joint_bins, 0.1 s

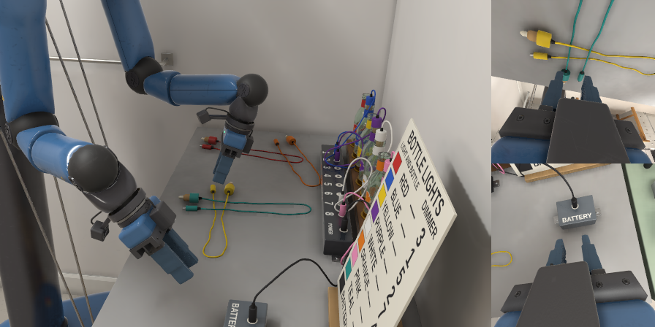R joints 47 -11 115 29 -76 -47, 416 -420 128, 64 0 -77, 1 -100 0, 30. L joints -24 12 88 13 -114 37, 404 16 85, -31 -9 -95, 15 -99 5, 34. Torso joints 737. Base. Camera 586 -1146 675, -9 90 -43, 99 12 3

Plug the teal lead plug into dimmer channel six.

114 127 134 113 117 144 82 127 134 116 134 128 131 92 128 128 128 128
